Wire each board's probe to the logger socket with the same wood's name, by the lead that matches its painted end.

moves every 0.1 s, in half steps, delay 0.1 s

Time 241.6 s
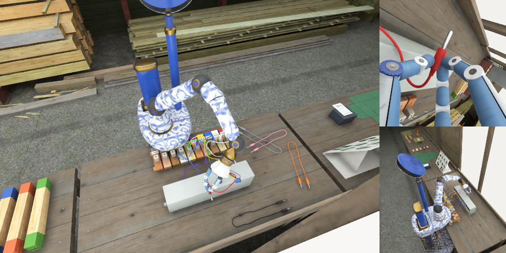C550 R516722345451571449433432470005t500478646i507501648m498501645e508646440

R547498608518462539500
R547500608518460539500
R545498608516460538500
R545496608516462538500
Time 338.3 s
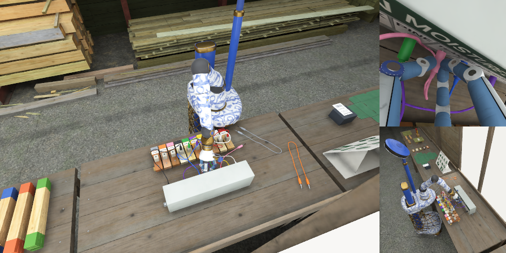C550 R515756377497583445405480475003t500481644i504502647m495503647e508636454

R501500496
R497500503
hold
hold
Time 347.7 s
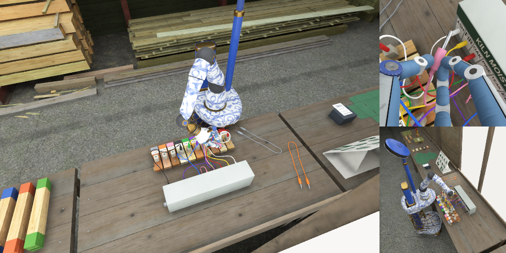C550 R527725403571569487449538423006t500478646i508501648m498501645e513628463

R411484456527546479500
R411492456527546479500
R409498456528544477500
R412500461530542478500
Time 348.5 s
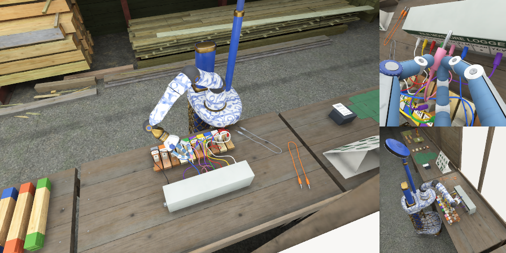C550 R489721385576555466439579491005t500478646i508501648m498501645e493645453

R446502492533540474500
R454500499533540474500
R461500505533540474500
R471500514533538474500
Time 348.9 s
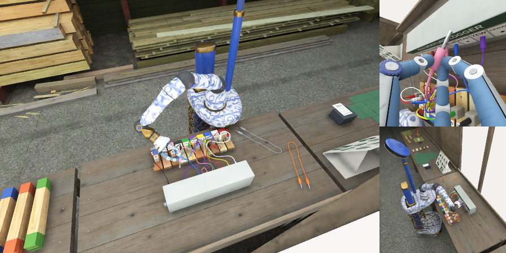C550 R476721382574551456458586529005t500478646i508501648m498501645e488651452

R477500522533538474500
R484500531533538474500
R491500537533536474500
R495496538531536472500
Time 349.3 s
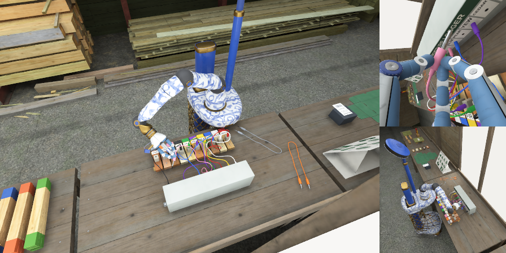C550 R471721387570549448488580559005t500478646i508501648m498501645e487649455

R496496541533536473500
R497496543533536473500
R498492541533536473500
R498490541531536472500
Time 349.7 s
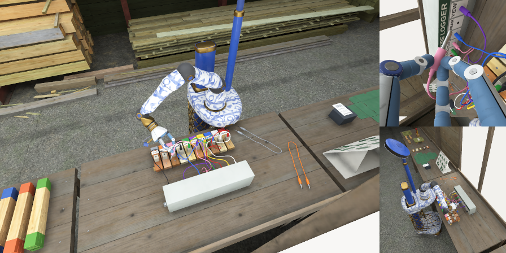C550 R469721395564549441523562575005t500478646i508501648m498501645e489643459

R498488541531538472500
R496484541531538474500
R495482543531538474500
R497488543531538472500
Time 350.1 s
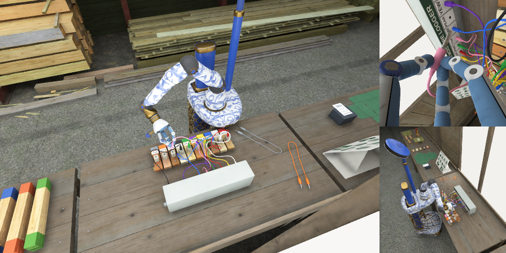C550 R468717405555551434559532574005t500478646i508501648m498501645e495635465

R498502541529536473500
R497540537521530479500
R497574530515520486500
R499584518509510492500t500513495i477491485m516491488
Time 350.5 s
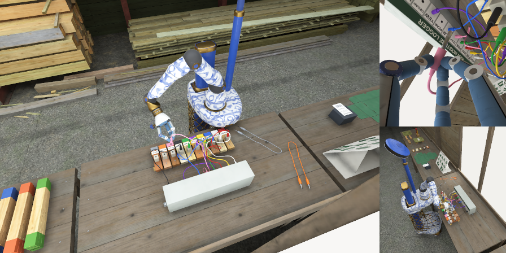C550 R468720413548554431579508561005t500478646i508501648m498501645e497633467

R500576508t500512495i478491485
R501558504t500514494i475490483m518489486
R499540502t500517493i473488481m520488484
R500520500t500513495i478491486m516491489
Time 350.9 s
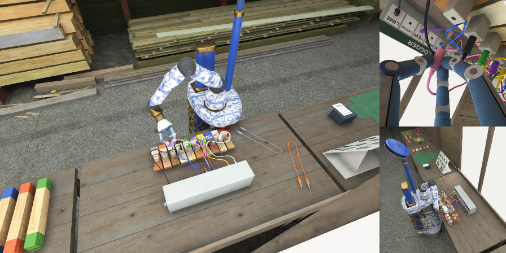C550 R467737416547555431582503558006t500477646i508501648m498501646e490640463

R500506500
Ri478491485
Rm516491488
hold
R499500498497500497500
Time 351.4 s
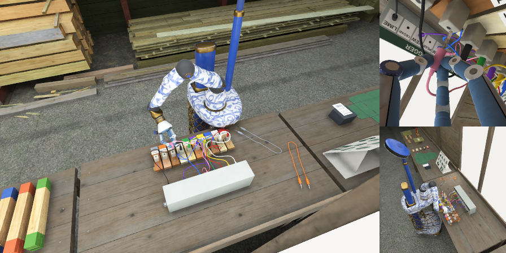C550 R467739416547555431582503558006t500477646i508501648m498501646e488642462

R495502494496500493500
R494502494497500491500
R495498494496500493500
R499504498
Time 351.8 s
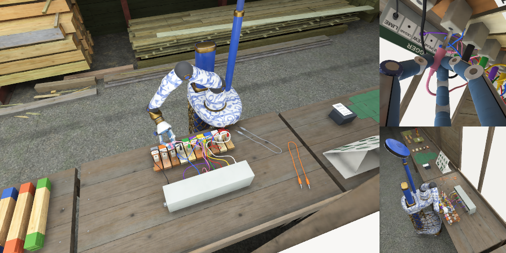C550 R466740415549552430582501558006t500477646i508501648m498501646e486644462

R500510500
R500510500
R500508500
hold
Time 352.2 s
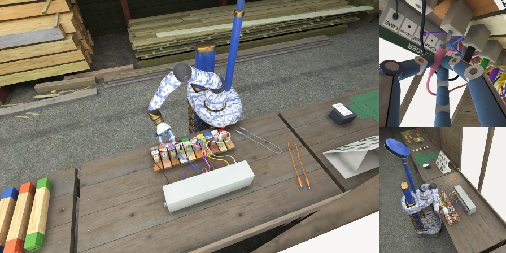C550 R466741414550550429582500558006t500477646i508501648m498501646e484646461

hold
hold
R502508501t500519491i471487478m523487481
R502518501t500522489i467485473m526485477
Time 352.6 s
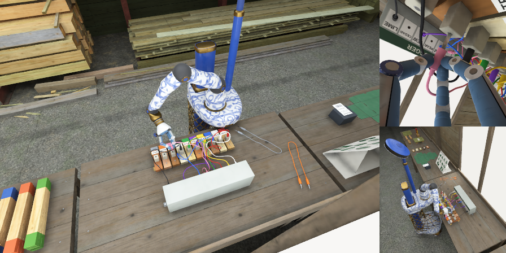C550 R466742414550550429582500558006t500477646i508501648m498501646e484646461

R500520500t500523488i466484472m527484476
R500520500t500524487i465484469m529483473
R500520500t500527485i462482465m532482469
R500520500t500529483i460481460m534480464
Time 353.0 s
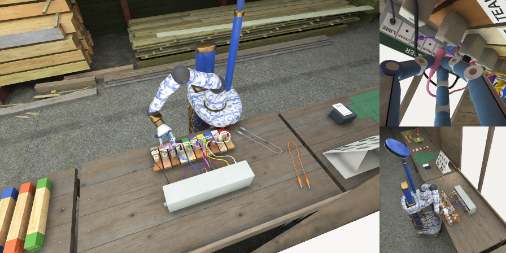C550 R466746415550550429582501558005t500478646i507501648m498501646e482649460

R500522500t500530481i459480457m536480461
R501522498
R502514501t500530482
hold
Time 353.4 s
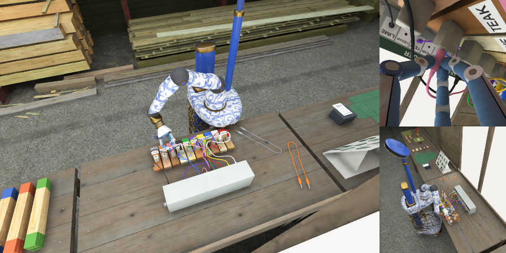C550 R466748415550549429582501558004t500479645i506501648m498501646e481651460

R502508501
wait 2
R502508501
hold
R500502500
R500496500
hold
